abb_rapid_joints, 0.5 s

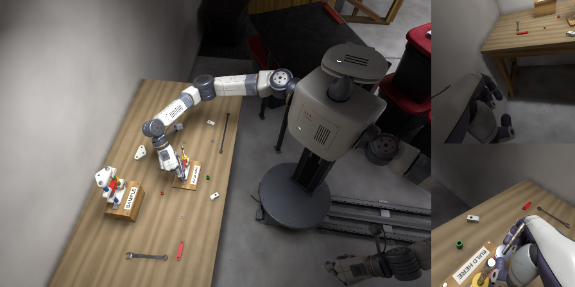R joints 67 55 -59 71 113 -82 -39, 571 -311 108, -29 18 -94, 53 85 0, 14, tips 18 26 107, 17 66 108, 7 44 69, -10 41 61, -22 40 55. L joints 67 95 -71 119 112 -47 -2, 430 338 139, -11 -33 -94, -92 39 -3, 16, tips 18 -26 107, 17 -68 108, 6 -44 74, -10 -40 66, -21 -39 59. Torso joints 607. Base. Camera 822 240 1157, -35 -43 -83, -74 67 -4
T_ROB_R: MoveAbsJ [67.2,54.5,-59.4,71.3,112.8,-82.1,-39.3], vmax, fine, tool0;
T_ROB_R: g_MoveTo 13.8;
T_ROB_R: Set_thumb [17.7,26.1,106.5];
T_ROB_R: Set_index [17.2,66.2,108.3];
T_ROB_R: Set_middle [6.6,43.7,68.9];
T_ROB_R: Set_ring [-10.3,40.9,61.4];
T_ROB_R: Set_little [-21.6,40.1,55.3];
T_ROB_L: MoveAbsJ [66.9,95.4,-70.9,118.6,111.6,-46.9,-2.1], vmax, fine, tool0;
T_ROB_L: g_MoveTo 15.5;
T_ROB_L: Set_thumb [17.6,-25.6,106.6];
T_ROB_L: Set_index [17.2,-68.4,108.1];
T_ROB_L: Set_middle [6.5,-43.9,74.1];
T_ROB_L: Set_ring [-9.8,-40.0,66.2];
T_ROB_L: Set_little [-21.1,-38.6,59.3];
Set_torso [606.6];
Set_base [0.0,0.0,0.0];

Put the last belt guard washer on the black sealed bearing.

T_ROB_R: MoveAbsJ [67.2,54.5,-59.4,71.4,112.8,-82.1,-39.2], vmax, fine, tool0;
T_ROB_R: g_MoveTo 24.6;
T_ROB_R: Set_thumb [16.7,19.9,106.7];
T_ROB_R: Set_index [16.1,74.2,107.9];
T_ROB_R: Set_middle [6.6,43.7,70.9];
T_ROB_R: Set_ring [-10.3,40.9,62.9];
T_ROB_R: Set_little [-21.6,40.1,56.8];
T_ROB_L: g_MoveTo 15.1;
T_ROB_L: Set_thumb [17.6,-25.3,106.6];
T_ROB_L: Set_index [17.8,-68.3,107.8];
T_ROB_L: Set_middle [6.5,-43.8,73.5];
T_ROB_L: Set_ring [-9.9,-40.0,66.3];
T_ROB_L: Set_little [-20.8,-38.6,59.3];
Set_base [-0.1,0.1,0.0];
